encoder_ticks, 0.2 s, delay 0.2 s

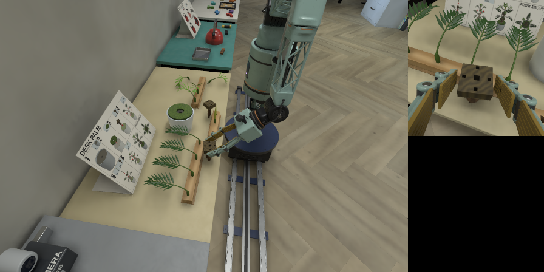R joints -89 60 115 -100 49 -7, 288 734 829, 74 18 -65, 24 -97 0, 78. Torso joints 193. Base. Camera 229 1385 1583, 10 -68 -72, -99 -17 2
1031,2726,3355,913,2601,1967,78,193,0,0,2048

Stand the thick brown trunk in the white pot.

1033,2727,3355,909,2600,1970,38,193,0,0,2048
